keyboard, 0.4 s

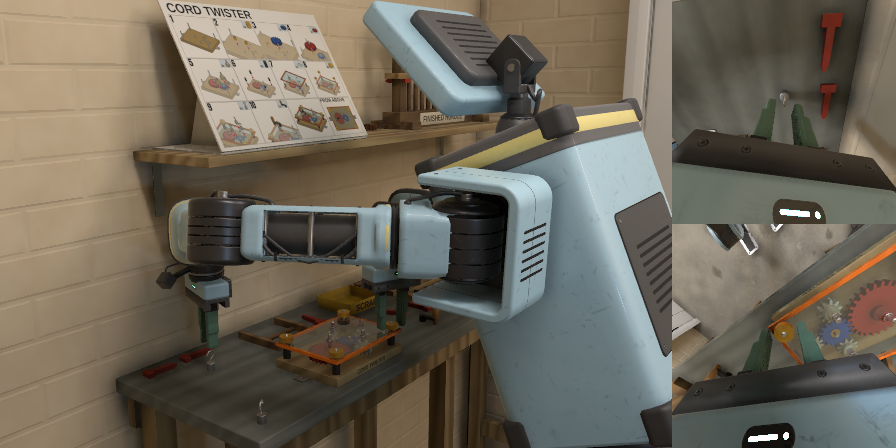R 106 473 1296, 0 100 0, -87 0 -50, 36. L -247 475 1221, 0 100 -1, -52 1 86, 24. Base. Camera 540, 0 21 98, 100 1 0

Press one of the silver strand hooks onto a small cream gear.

R> r21 w5 q2 L> q10
